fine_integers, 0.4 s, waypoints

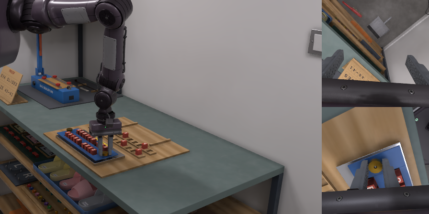R 106 -452 48, -1 -1 -100, -48 88 0, 23. L 442 319 365, 0 0 -100, 0 100 0, 110. Base. Camera -1255 -801 683, 95 10 -31, 13 -99 5
10643,-45167,4768,7781,-30292,29,2340,44228,31894,36458,-12,-31409,-28,11000,0,0,0

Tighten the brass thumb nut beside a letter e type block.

10827,-45010,4706,-6755,-30573,-51,0,44207,31937,36435,-14,-31417,-15,11000,0,8,-1
